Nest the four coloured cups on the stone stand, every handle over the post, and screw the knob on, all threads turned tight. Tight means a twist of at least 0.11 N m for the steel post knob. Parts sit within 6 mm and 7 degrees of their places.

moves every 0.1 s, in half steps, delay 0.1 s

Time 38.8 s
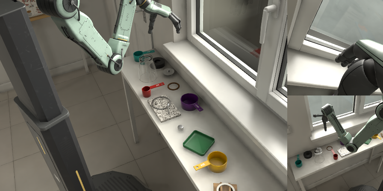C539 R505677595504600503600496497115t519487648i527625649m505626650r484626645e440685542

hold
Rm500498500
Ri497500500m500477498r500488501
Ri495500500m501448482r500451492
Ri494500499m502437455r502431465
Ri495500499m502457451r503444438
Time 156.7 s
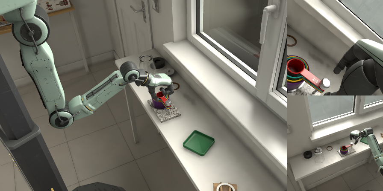C539 R497728527514599507588485544031t519522649i519590650m508553589r487548580e387707484

R493492497502500496500
R496498498
hold
hold
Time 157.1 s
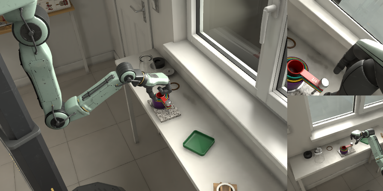C539 R496726526515598508588483544031t519522649i519590650m508553589r487548580e385707483

hold
hold
hold
hold
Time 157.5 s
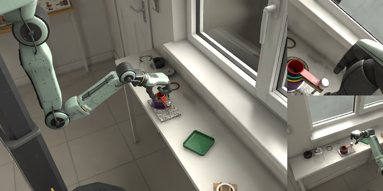C539 R496726526515599508588483544031t519522649i519590650m508553589r487548580e385707483

hold
hold
hold
hold
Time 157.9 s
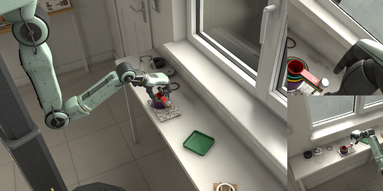C539 R496726526515599508588483544031t519522649i519590650m508553589r487548580e385707483

done
